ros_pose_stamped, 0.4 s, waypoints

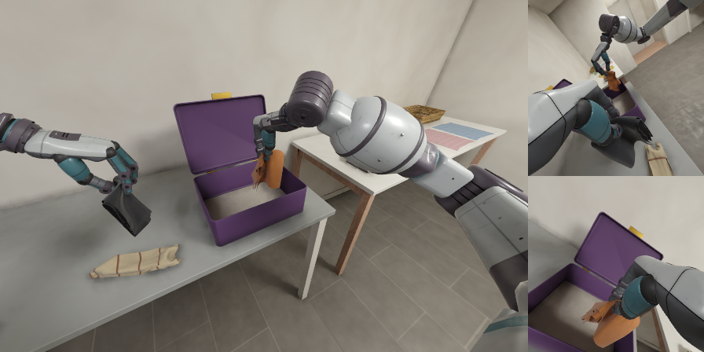R 707 -293 1093, 23 1 -97, 97 0 23, 0, tips 14 45 154, 29 60 154, 5 65 156. L 707 91 1093, 1 -21 -98, 0 98 -21, 0, tips 21 -48 152, 30 -67 154, 5 -66 153. Base. Head -28 34. Camera 225 -43 1374, 73 -39 -56, -47 -88 0
right_pose: {position: {x: 0.7071, y: -0.2929, z: 1.0933}, orientation: {x: 0.701, y: 0.704, z: 0.083, w: 0.077}}
right_gripper: {position: 0.0000}
right_thumb: {thumb_x: 0.0144, thumb_y: 0.0451, thumb_z: 0.1537}
right_index: {index_x: 0.0294, index_y: 0.0597, index_z: 0.1539}
right_middle: {middle_x: 0.0047, middle_y: 0.0653, middle_z: 0.1561}
left_pose: {position: {x: 0.7070, y: 0.0909, z: 1.0926}, orientation: {x: 0.000, y: 0.994, z: -0.106, w: 0.003}}
left_gripper: {position: 0.0000}
left_thumb: {thumb_x: 0.0210, thumb_y: -0.0477, thumb_z: 0.1518}
left_index: {index_x: 0.0298, index_y: -0.0669, index_z: 0.1541}
left_middle: {middle_x: 0.0054, middle_y: -0.0663, middle_z: 0.1530}
base: {forward: 0.0000, left: 0.0000, turn_left: 0.000}
head: {pan: -0.487, tilt: 0.594}

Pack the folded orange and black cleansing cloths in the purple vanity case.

right_pose: {position: {x: 0.7071, y: -0.2920, z: 1.0936}, orientation: {x: 0.701, y: 0.704, z: 0.084, w: 0.078}}
right_thumb: {thumb_x: 0.0241, thumb_y: 0.0769, thumb_z: 0.1418}
right_index: {index_x: 0.0286, index_y: 0.0439, index_z: 0.1470}
right_middle: {middle_x: 0.0064, middle_y: 0.0534, middle_z: 0.1501}
left_pose: {position: {x: 0.7069, y: 0.0918, z: 1.0926}, orientation: {x: 0.000, y: 0.994, z: -0.106, w: 0.003}}
left_gripper: {position: 0.0003}
left_thumb: {thumb_x: 0.0244, thumb_y: -0.0689, thumb_z: 0.1436}
left_index: {index_x: 0.0290, index_y: -0.0509, index_z: 0.1473}
left_middle: {middle_x: 0.0061, middle_y: -0.0612, middle_z: 0.1504}
base: {forward: 0.0000, left: -0.0402, turn_left: 0.000}
